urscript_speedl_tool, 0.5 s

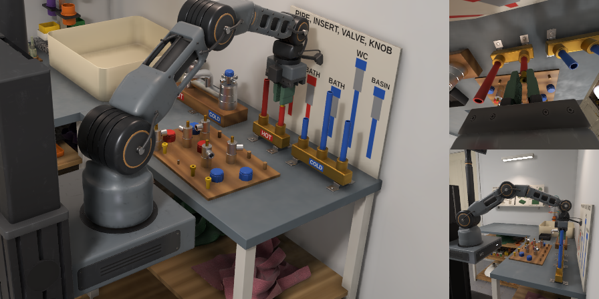R 189 758 1670, -1 100 0, 62 1 -79, 13. Base. Camera 1667, 2 48 88, 100 -5 0

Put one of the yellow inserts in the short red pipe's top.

speedl(in_tool([0.000, 0.000, 0.023, 0.00, 0.00, 0.00]), a=5)
rq_move(187)
set_base([0.000, 0.000, 0.000])
